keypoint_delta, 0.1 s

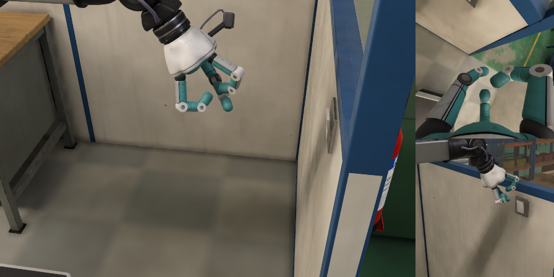R 25 469 721, 55 82 -17, -11 -13 -99, 10, tips 0 0 147, 17 9 108, -17 10 108. Camera 1647, -1 60 80, 100 1 0

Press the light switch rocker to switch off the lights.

R534493521508493495523485506t500500500i500500500m500500500
